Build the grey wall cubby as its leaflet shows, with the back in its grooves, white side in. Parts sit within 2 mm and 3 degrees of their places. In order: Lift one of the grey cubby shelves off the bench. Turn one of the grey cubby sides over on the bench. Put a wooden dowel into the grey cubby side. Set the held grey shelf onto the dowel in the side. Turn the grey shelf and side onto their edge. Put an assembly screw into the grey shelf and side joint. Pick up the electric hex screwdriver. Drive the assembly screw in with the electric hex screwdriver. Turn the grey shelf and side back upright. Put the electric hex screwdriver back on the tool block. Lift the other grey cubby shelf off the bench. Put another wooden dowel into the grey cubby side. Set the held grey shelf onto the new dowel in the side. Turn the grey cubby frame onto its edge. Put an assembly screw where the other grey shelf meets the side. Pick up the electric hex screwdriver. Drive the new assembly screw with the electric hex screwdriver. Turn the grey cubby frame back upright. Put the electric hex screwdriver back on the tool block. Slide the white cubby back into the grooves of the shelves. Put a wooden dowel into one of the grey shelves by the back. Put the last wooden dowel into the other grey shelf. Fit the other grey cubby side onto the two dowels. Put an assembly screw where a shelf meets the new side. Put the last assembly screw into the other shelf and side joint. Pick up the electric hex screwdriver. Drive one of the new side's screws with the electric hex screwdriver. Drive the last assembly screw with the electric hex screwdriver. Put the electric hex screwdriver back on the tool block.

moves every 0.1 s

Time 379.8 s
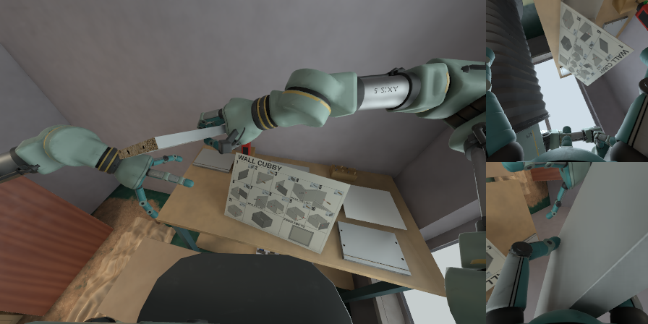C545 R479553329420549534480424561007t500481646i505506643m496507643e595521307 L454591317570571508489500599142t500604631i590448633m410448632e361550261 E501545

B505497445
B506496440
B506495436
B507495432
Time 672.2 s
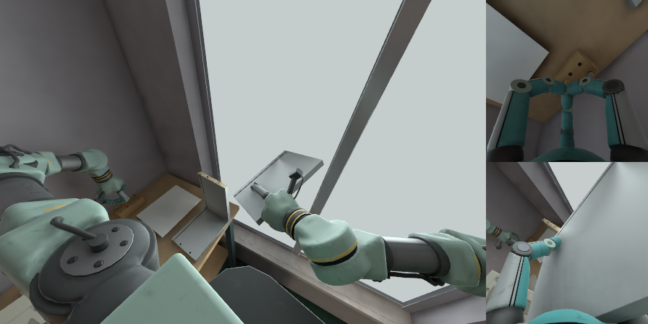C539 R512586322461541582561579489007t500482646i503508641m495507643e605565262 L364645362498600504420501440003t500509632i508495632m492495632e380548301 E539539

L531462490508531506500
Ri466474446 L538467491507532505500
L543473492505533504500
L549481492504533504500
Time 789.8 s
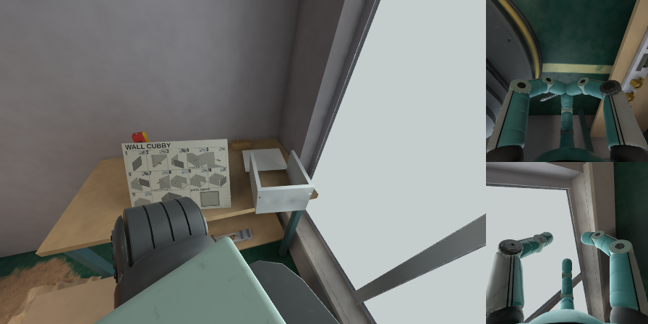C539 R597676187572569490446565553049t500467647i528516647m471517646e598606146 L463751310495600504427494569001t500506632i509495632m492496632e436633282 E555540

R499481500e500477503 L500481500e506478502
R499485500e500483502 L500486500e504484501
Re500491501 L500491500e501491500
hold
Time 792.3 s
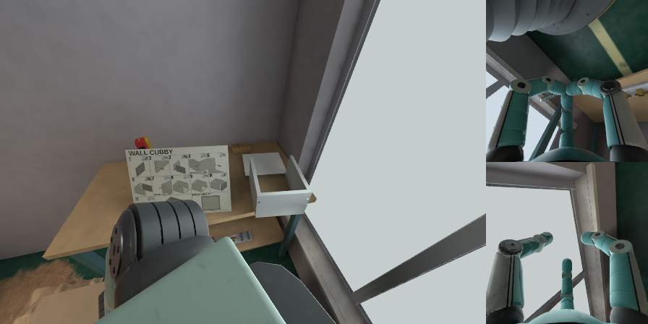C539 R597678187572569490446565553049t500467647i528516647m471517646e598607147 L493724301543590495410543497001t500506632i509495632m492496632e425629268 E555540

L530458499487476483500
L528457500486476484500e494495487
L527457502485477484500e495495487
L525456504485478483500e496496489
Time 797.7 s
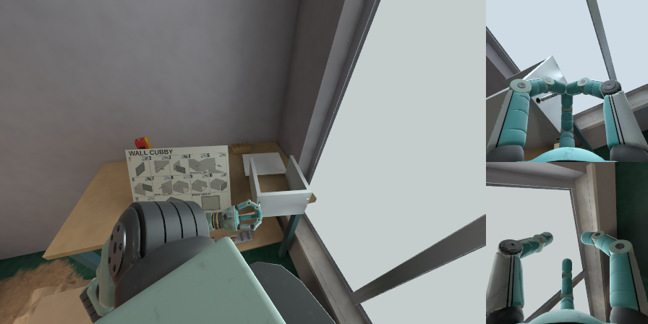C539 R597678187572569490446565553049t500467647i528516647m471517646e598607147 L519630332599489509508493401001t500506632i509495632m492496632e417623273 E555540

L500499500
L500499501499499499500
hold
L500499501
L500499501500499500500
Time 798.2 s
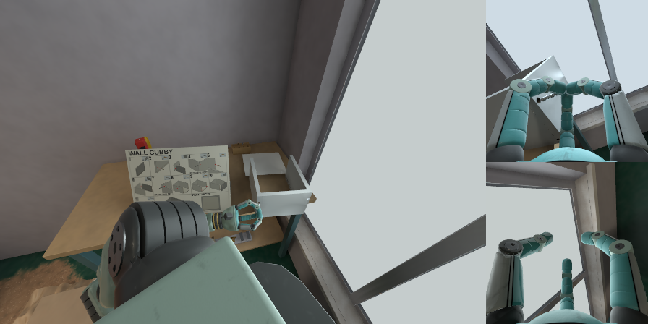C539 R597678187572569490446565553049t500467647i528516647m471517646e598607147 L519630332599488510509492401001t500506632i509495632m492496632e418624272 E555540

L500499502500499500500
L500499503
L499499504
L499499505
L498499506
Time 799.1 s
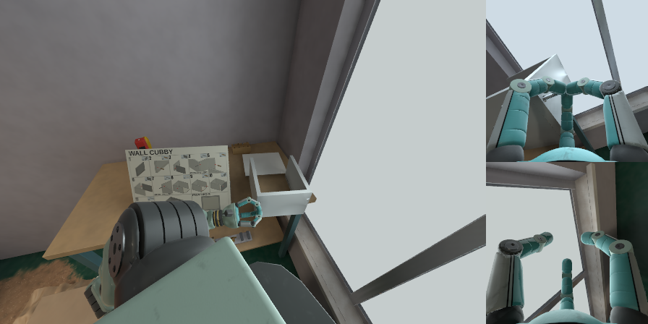C539 R597678187572569490446565553049t500467647i528516647m471517646e598607147 L519630335599488511510492401001t500506632i509495632m492496632e418624274 E555540

L499499502
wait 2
L499499500
hold
Li490503492m507501496
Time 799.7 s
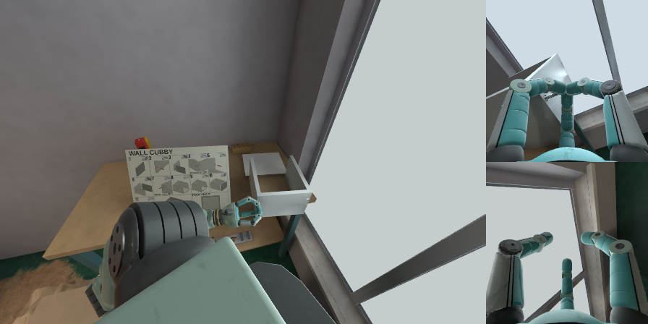C539 R597678187572569490446565553049t500467647i528516647m471517646e598607147 L519630336599488511510492401001t500506632i509495632m492495632e418624275 E555540

hold
L499499500
L499499501
L499499502
L499499504
L499499504
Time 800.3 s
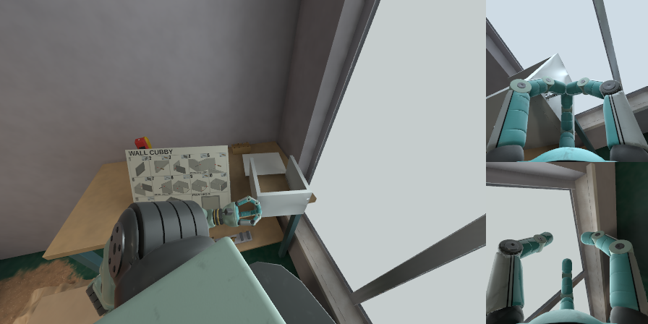C539 R597678187572569490446565553049t500467647i528516647m471517646e598607147 L519631336599488511510492401001t500506632i509495632m492495632e418624275 E555540

hold
L499499502
hold
hold
hold
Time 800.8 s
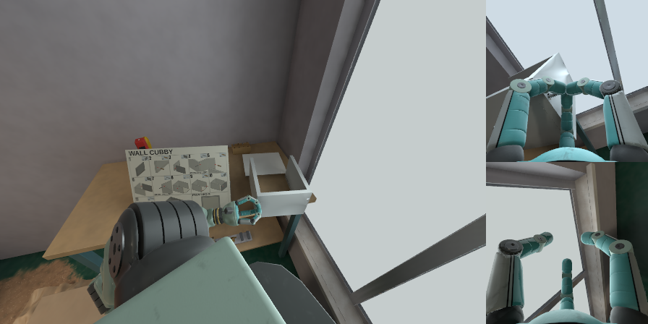C539 R597678187572569490446565553049t500467647i528516647m471517646e598607147 L519631337599488511510492401001t500506632i509495632m492495632e419624276 E555540

Lt500497498i493503495m505501498
Lt500499499i497501498m502500499
Lt500501500i501500500m499500500
Lt500502500i502499500m498499500
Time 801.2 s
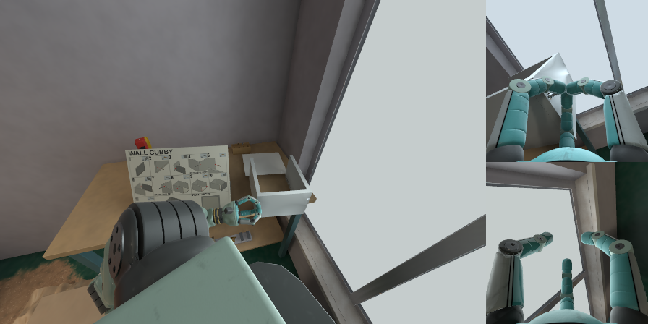C539 R597678187572569490446565553049t500467647i528516647m471517646e598607147 L519631337599488511510492401003t500507633i510495632m491495632e419624276 E555540

Lt500503500i503498500m497498500
Lt500504500i503498500m496498500
Lt500508500i505497500m495497500
Li502499500
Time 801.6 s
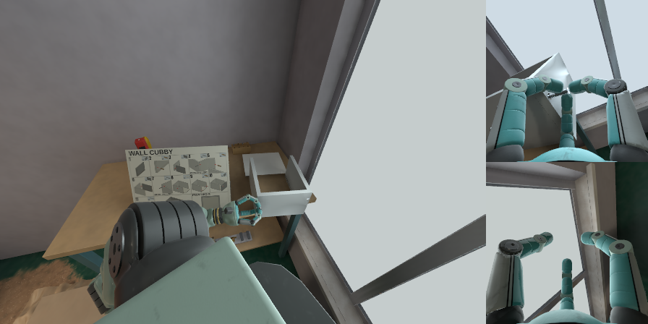C539 R597678187572569490446565553049t500467647i528516647m471517646e598607147 L519631337599488511510492401011t500512633i513493632m488493632e419624276 E555540

Li501499501m499499501
Lm500500501
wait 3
L499498499
L499498498
hold
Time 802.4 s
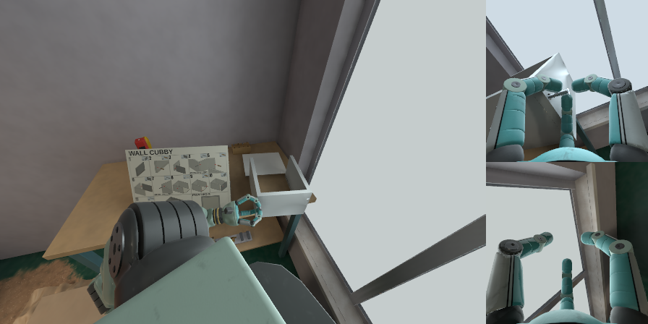C539 R597678187572569490446565553049t500467647i528516647m471517646e598607147 L519630337599488511510492401016t500516632i514492633m486492633e418624276 E555540

L499499498
hold
hold
hold
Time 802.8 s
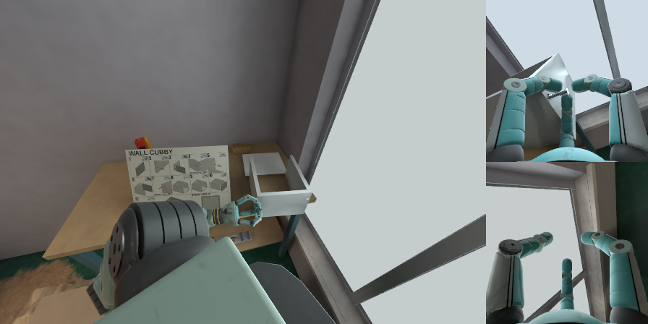C539 R597678187572569490446565553049t500467647i528516647m471517646e598607147 L519630337599488511510492401016t500516632i514492633m486492633e418624276 E555540

L498499499
L495499499
L491500498
L487500497e499500490
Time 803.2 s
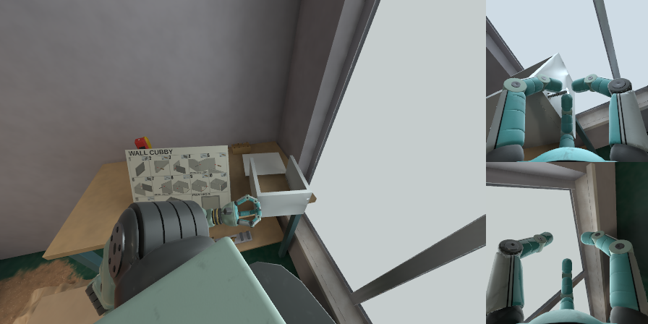C539 R597678187572569490446565553049t500467647i528516647m471517646e598607147 L518630337599488511510492401016t500516632i514492633m486492633e418624275 E555540

L481501494e500500483
L477502491e498499480
L478502490e496496481
L481501491
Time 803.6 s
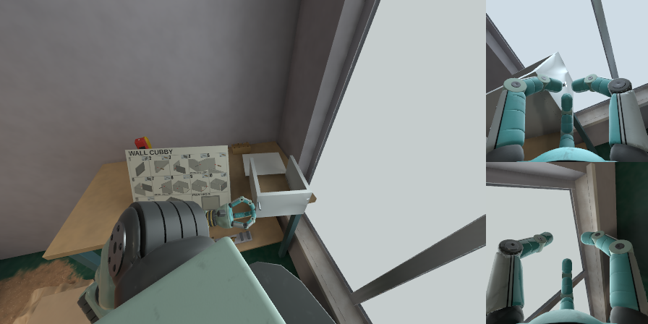C539 R597678187572569490446565553049t500467647i528516647m471517646e598607147 L512631335599489511510492401016t500516632i514492633m486492633e417623270 E555540

L488500494
hold
L497499498
hold
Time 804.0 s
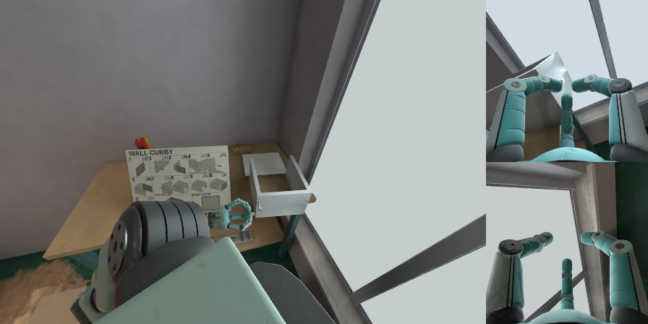C539 R597678187572569490446565553049t500467647i528516647m471517646e598607147 L509632333599488511510492401016t500516632i514492633m486492633e416622268 E555540

hold
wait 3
Lt500508506i507496506m493496506
Lt500528515i524486515m476486515
Lt500551516i543475516m457475516
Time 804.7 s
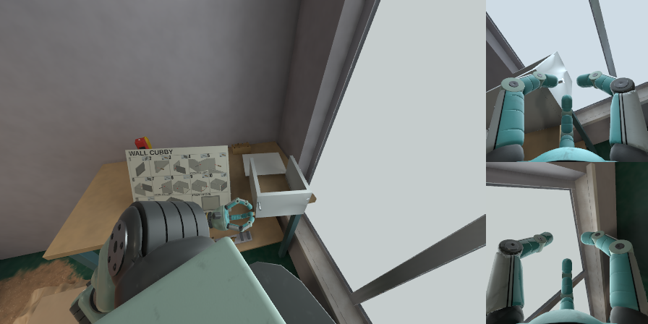C539 R597678187572569490446565553049t500467647i528516647m471517646e598607147 L509632333599488511510492401046t500532643i526485643m474485643e416622268 E555540

Lt500552509i545474509m455474509
Lt500541500i537478500m463479500
Li521488496m479488496
hold
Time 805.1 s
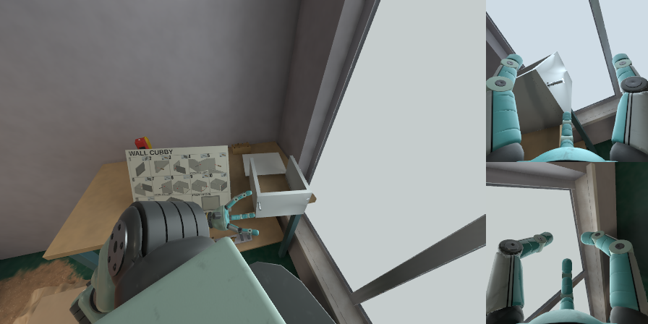C539 R597678187572569490446565553049t500467647i528516647m471517646e598607147 L509632333599488511510492401142t500581647i569460647m431460647e416622268 E555540

Lt500502499
L499499499t500495499i497502499m503502499
L498498494497500500500t500487500i490506500m510506500
L497496487493501499500i490506500m510506500e498498487
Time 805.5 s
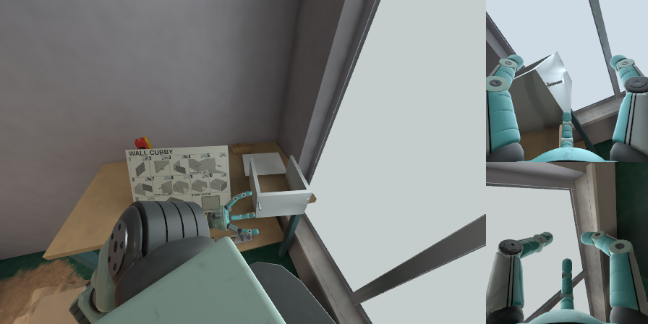C539 R597678187572569490446565553049t500467647i528516647m471517646e598607147 L509632333599489511510491401131t500573647i564463647m436463647e416622268 E555540

L494494474486502498500t500490500i490506500m510506500e495494475
L492491463480502497500t500494500i490506500m510506500e491489465
L489490453475503497500t500495500i490506500m510506500e490484455
L487489448472503497500t500495500i490506500m510506500e493482448
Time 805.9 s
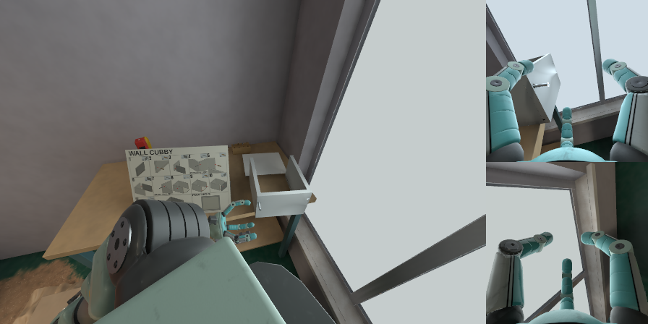C539 R597678187572569490446565553049t500467647i528516647m471517646e598607147 L507629322599489511507471404107t500565647i552470647m448470647e414619259 E555540

L485489446472503497500t500494499i490506500m510506500e498481443
L483490449474503497500t500493499i491505500m509505500e502481443
L485492458479503497500t500492500i496502500m504502500e503483453
L487495469484502498500t500491500i496502500m504502500e503487466
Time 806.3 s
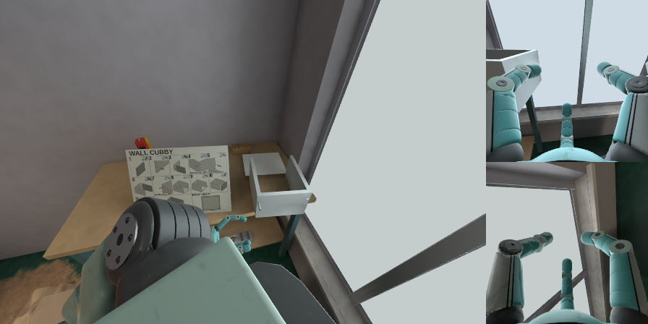C539 R598678187572569490446565553049t500467647i528516647m471517646e598607147 L502627308599489511504447415088t500556647i544475647m456475647e414614243 E555540

L492497481t500491500m502501500e502492480
L496498491495501499500t500501500i495503500m504503500
Lt500497500i491505499m509505499
L499499499t500499500i499501500m501501500
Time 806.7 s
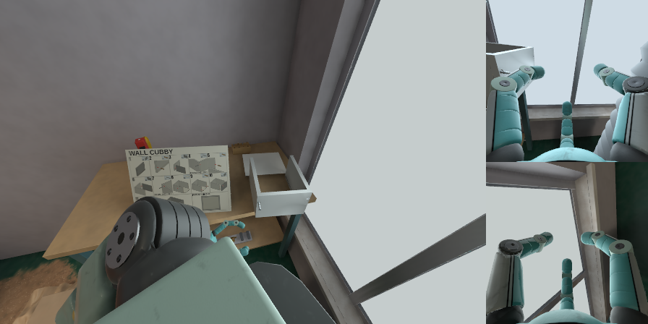C539 R598677187572569490446565553049t500467647i528516647m471517646e599607147 L501626304599489511503442419076t500551647i538478646m462478646e414612238 E555540

Lt500492499i496502499m505502499
Lt500498500i505497500m496497500
Lt500499500 B500501501
B498508505
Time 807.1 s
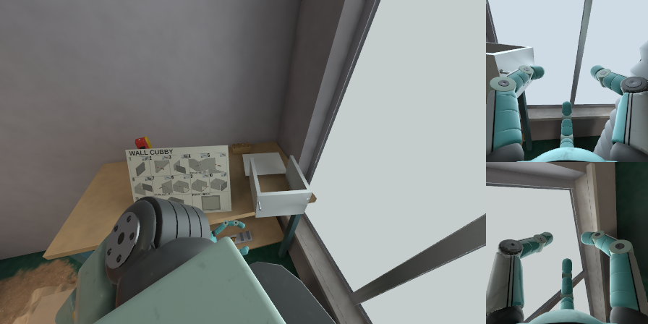C539 R597678187572569490446565553049t500467647i528516647m471517646e598607147 L501626304599489511502442419078t500548647i541477646m460477646e414612238 E555540

B493521511
B488536519
B484548526
B481557531
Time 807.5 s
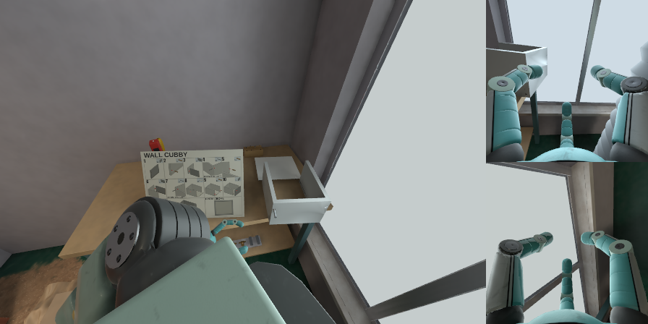C539 R596678188572569490446565553049t500467647i528516647m471517646e598608145 L500626305599489511502442419079t500548647i542476646m459476646e415612238 E555540

B480559532
B481556531
B484548527
B488537520
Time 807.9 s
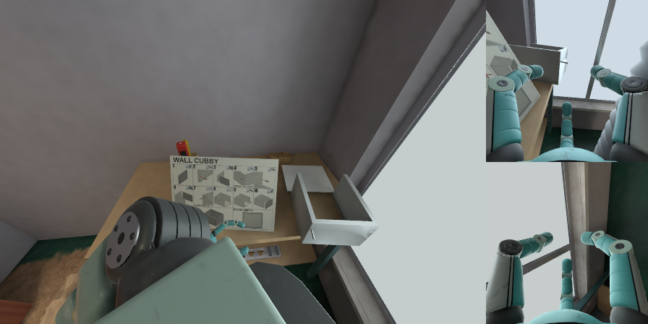C540 R598677186572568489446565553049t500467647i528516647m471517646e600607146 L501626304599488511502442419079t500548647i542476646m459476646e415611236 E555540

B493521511
hold
hold
hold
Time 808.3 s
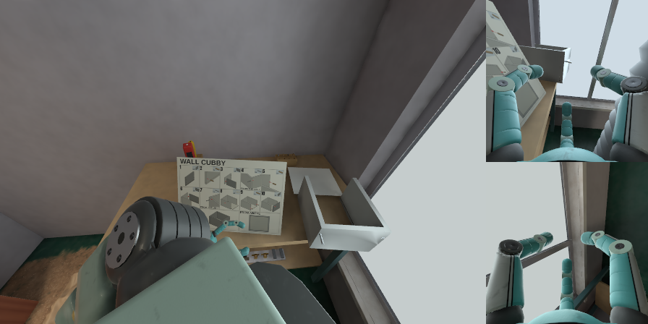C539 R598678186572569490446565553049t500467647i528516647m471517646e599607147 L501626304599489511502442419079t500548647i542476646m459476646e414611237 E555540

hold
hold
hold
hold
